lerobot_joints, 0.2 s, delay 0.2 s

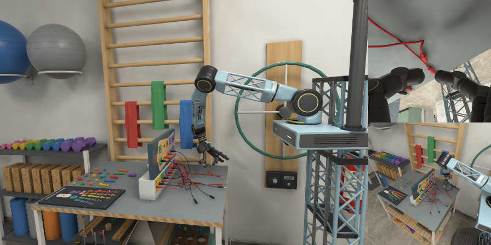R joints 5 71 -43 98 -129 -63 -108, 520 -316 860, -31 28 -91, -81 -58 10, 15, tips 0 -20 158, 30 119 162, 0 18 160, -30 125 157. Torso joints 664. Camera 542 1211 1394, 10 -98 -15, -99 -10 -4
{"j1.pos": 4.9, "j2.pos": 70.8, "j3.pos": -42.9, "j4.pos": 97.6, "j5.pos": -128.8, "j6.pos": -62.7, "j7.pos": -108.2, "grip.pos": 10, "thumb_x.pos": 0.0, "thumb_y.pos": -20.3, "thumb_z.pos": 158.0, "index_x.pos": 30.3, "index_y.pos": 118.8, "index_z.pos": 162.1, "middle_x.pos": 0.0, "middle_y.pos": 18.4, "middle_z.pos": 160.1, "ring_x.pos": -30.3, "ring_y.pos": 124.6, "ring_z.pos": 156.9, "t1.pos": 663.8}

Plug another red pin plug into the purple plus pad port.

{"j1.pos": 2.3, "j2.pos": 70.6, "j3.pos": -42.3, "j4.pos": 99.3, "j5.pos": -129.4, "j6.pos": -56.8, "j7.pos": -113.7, "grip.pos": 10, "thumb_x.pos": 0.0, "thumb_y.pos": -20.8, "thumb_z.pos": 157.9, "index_x.pos": 30.3, "index_y.pos": 124.4, "index_z.pos": 156.5, "middle_x.pos": 0.0, "middle_y.pos": 18.3, "middle_z.pos": 160.1, "ring_x.pos": -30.3, "ring_y.pos": 124.7, "ring_z.pos": 156.9, "t1.pos": 663.7}
